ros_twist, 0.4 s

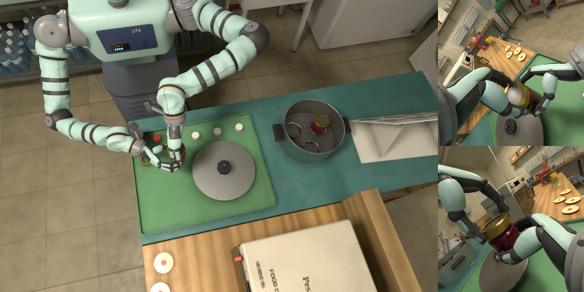R 522 98 161, -8 98 -20, 100 8 0, 50, tips 12 7 105, 17 69 105, 3 70 105. L 522 98 206, 0 1 -100, -99 10 0, 51, tips 14 -5 105, 17 -69 105, 3 -69 106. Base. Camera 896 135 1085, -38 11 -92, 20 98 3

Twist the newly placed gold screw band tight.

right_twist: {linear: {x: 0.000, y: 0.003, z: 0.000}, angular: {x: -0.01, y: 0.00, z: 0.00}}
right_gripper: {position: 0.035}
right_thumb: {thumb_x: 0.000, thumb_y: 0.000, thumb_z: 0.000}
right_index: {index_x: 0.000, index_y: 0.000, index_z: 0.000}
right_middle: {middle_x: 0.000, middle_y: 0.000, middle_z: 0.000}
left_twist: {linear: {x: -0.001, y: -0.001, z: -0.001}, angular: {x: 0.02, y: 0.00, z: -1.96}}
left_gripper: {position: 0.037}
left_thumb: {thumb_x: -0.003, thumb_y: 0.000, thumb_z: 0.000}
left_index: {index_x: 0.000, index_y: 0.000, index_z: 0.000}
left_middle: {middle_x: 0.000, middle_y: 0.000, middle_z: 0.000}
cmd_vel: {linear: {x: 0.000, y: 0.000}, angular: {z: 0.000}}
